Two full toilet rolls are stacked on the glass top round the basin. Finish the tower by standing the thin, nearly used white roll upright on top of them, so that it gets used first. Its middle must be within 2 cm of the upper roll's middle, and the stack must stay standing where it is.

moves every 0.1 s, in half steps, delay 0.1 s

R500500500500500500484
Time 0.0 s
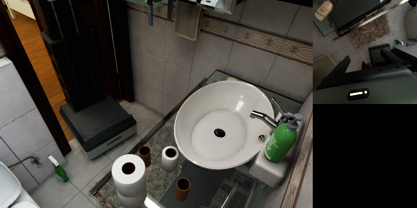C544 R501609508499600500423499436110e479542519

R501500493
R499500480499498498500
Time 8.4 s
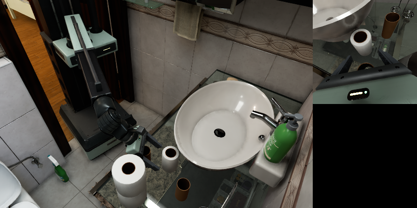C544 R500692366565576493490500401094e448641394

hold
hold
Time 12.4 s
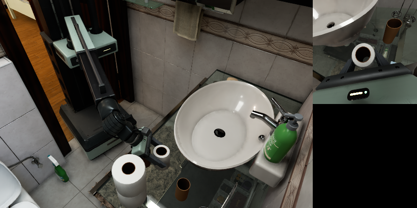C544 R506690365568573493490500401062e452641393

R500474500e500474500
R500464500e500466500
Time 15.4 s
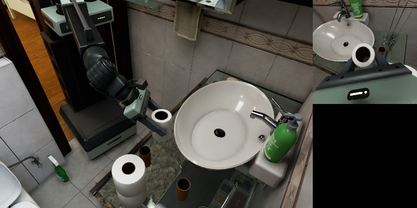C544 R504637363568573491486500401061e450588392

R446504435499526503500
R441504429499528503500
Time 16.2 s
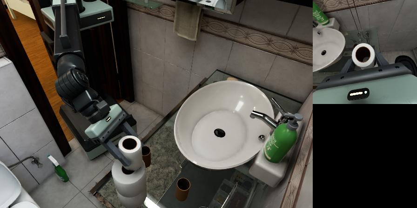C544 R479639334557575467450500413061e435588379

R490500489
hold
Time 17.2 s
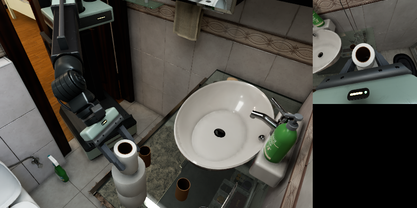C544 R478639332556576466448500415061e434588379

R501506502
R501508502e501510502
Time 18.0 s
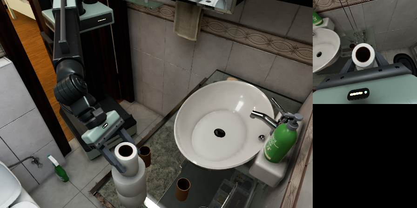C544 R478643332556576466448500415061e434592379

R498508501e499508503
R500506500e500506500
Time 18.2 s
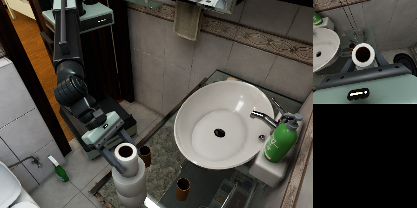C544 R478643332556576466448500415061e434593379

R500500500e500498500
hold
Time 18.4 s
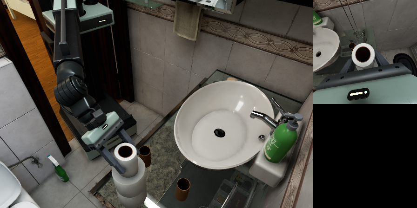C544 R478644332556576466448500415061e434593379

hold
R500498500
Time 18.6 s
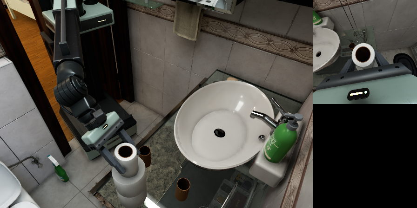C544 R478643332556576466448500415061e434592379

hold
R500500500500500500539
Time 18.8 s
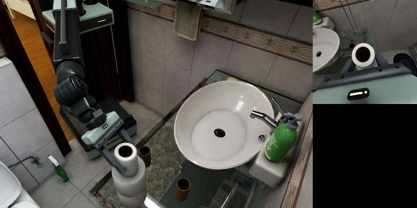C544 R478643332556576466448500415061e434592379

hold
hold
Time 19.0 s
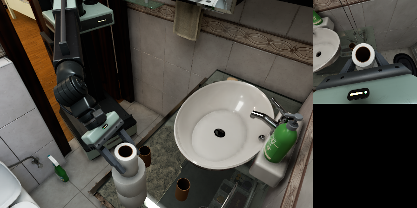C544 R478643332556576466448500415061e434592379

hold
hold
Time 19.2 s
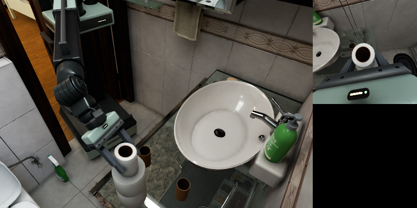C544 R478643332556576466448500415093e434592379

hold
hold
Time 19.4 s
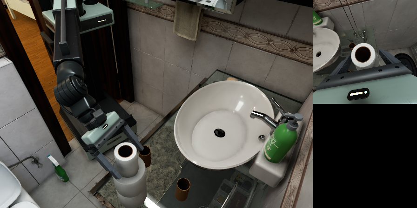C544 R478643332556576466448500415100e434592379

R493500504
R483500511
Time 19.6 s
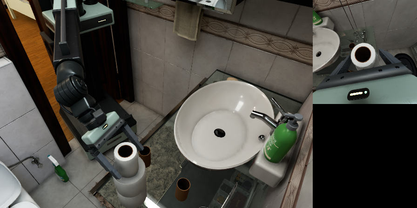C544 R478643333556576466448500415100e434592379

R466498521
R452498530
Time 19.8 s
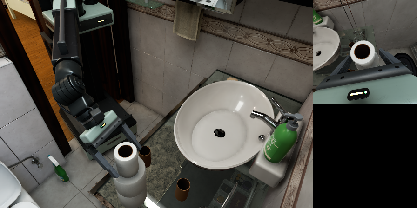C544 R474643335556576466448500415100e431592382

R438500537
R431500541
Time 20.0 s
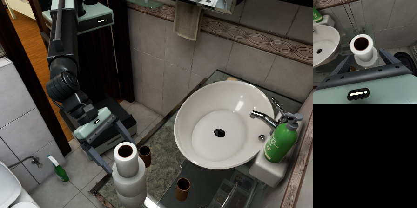C544 R468643339556576466448500415100e425592386

R434500539
R442500533
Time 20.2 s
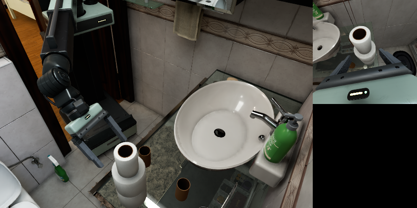C544 R462643342556576466448500415100e421592388

R460500524
R478500513
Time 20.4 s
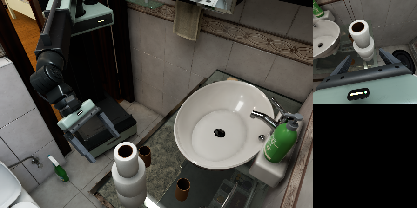C544 R456643346556575466448500415100e414592393

R489502505
hold
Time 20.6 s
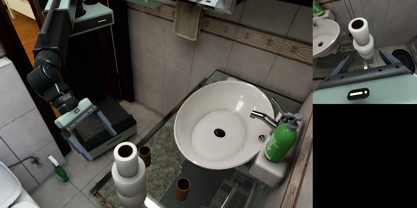C544 R455643347556576466448500415100e413592394

R501500502
hold
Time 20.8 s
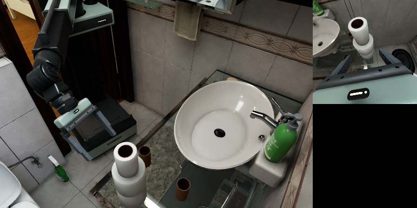C544 R455643347556576466448500415100e413592394

hold
hold
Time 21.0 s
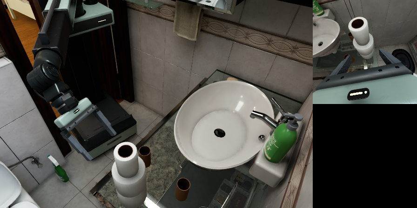C544 R455643347556576466448500415100e413592394

hold
hold
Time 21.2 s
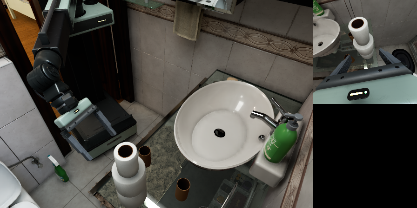C544 R455643347556576466448500415100e413592394

hold
hold
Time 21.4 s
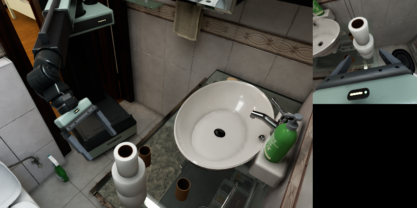C544 R455643347556576466448500415100e413592394

hold
hold
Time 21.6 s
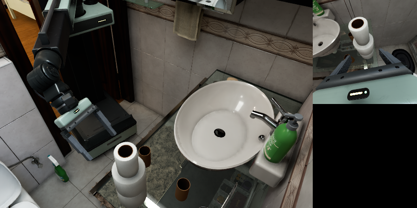C544 R455643347556576466448500415100e413592394

hold
hold
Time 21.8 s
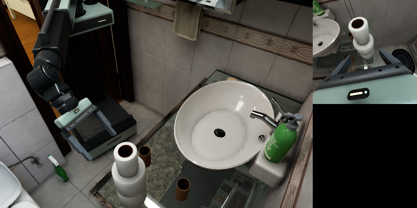C544 R455643347556576466448500415100e413592394

hold
hold
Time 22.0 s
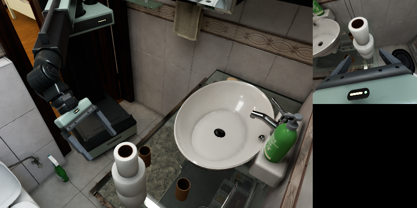C544 R455643347556576466448500415100e413592394

hold
hold
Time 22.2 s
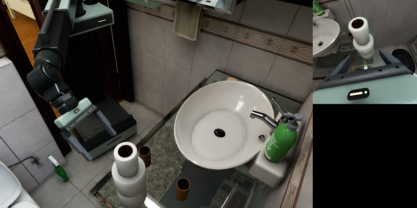C544 R455643347556576466448500415100e413592394

done
